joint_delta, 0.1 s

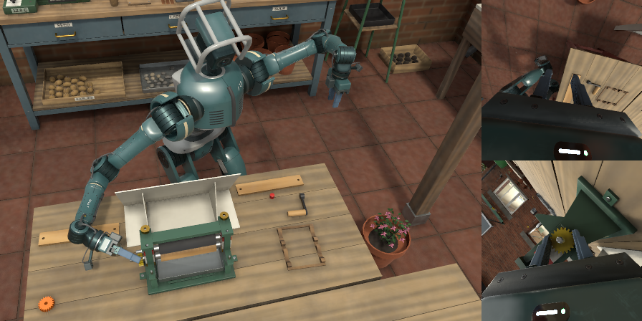R joints 149 133 -123 80 -58 76 38, 335 -589 114, 84 46 -28, -43 25 -87, 42. L joints 129 67 -99 107 -67 111 -76, 376 329 315, 0 0 -100, 87 -49 0, 38. Torso joints 346. Base. Camera 1053 -898 1372, -47 50 -73, 69 72 5

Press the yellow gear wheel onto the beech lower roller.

R498503498513499492506490 L500501500499500500499500 B500500500
